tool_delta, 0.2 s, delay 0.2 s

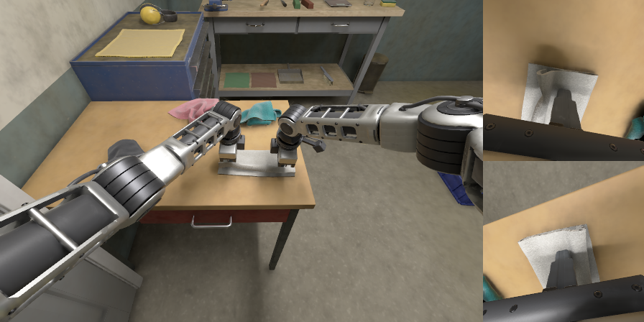R 130 527 455, 2 98 21, -7 21 -98, 0. L -34 527 475, 1 98 21, 6 -21 98, 0. Base. Head 0 49. Camera 1349, 0 75 66, 100 0 0

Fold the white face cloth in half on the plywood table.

R504512500500500500500 L496486500500500500501 B500500500 E499501
